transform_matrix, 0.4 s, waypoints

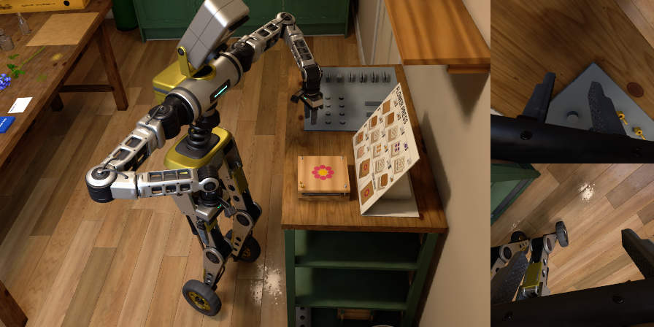R 300 -340 124, 0 0 -100, 0 -100 0, 110. L 282 340 83, 0 0 -100, -83 55 0, 40. Base. Camera 970 -1070 1253, -44 60 -67, 84 53 -8
right matrix: 1.000 -0.001 0.000 0.300 -0.001 -1.000 0.002 -0.340 0.000 -0.002 -1.000 0.124; gripper: 0.110
left matrix: -0.554 -0.833 0.003 0.282 -0.833 0.554 -0.004 0.340 0.002 -0.005 -1.000 0.083; gripper: 0.040
base: 0.000 0.000 0.000

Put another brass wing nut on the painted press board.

right matrix: 1.000 -0.001 0.000 0.300 -0.001 -1.000 0.001 -0.340 0.000 -0.001 -1.000 0.124
left matrix: -0.036 -0.999 0.000 0.244 -0.999 0.036 0.001 0.433 -0.001 0.000 -1.000 0.075
